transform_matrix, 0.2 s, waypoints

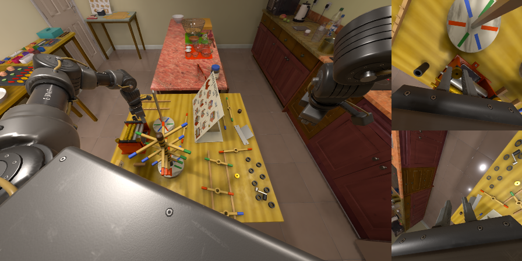R 547 -222 420, 41 -29 -86, -81 32 -49, 26. L 504 548 118, 0 0 -100, -64 -76 0, 23. Base. Head 22 54. Camera 118 28 759, 55 22 -81, 37 -93 0
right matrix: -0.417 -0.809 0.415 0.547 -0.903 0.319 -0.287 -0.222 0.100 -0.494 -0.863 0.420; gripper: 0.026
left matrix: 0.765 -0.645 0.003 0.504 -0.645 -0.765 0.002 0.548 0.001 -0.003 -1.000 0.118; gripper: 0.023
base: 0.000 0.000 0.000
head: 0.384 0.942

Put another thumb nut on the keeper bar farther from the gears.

right matrix: -0.417 -0.807 0.418 0.547 -0.904 0.321 -0.282 -0.222 0.093 -0.496 -0.863 0.420
left matrix: 0.997 0.078 0.006 0.505 0.078 -0.997 -0.004 0.548 0.005 0.004 -1.000 0.118; gripper: 0.033
head: 0.383 0.942
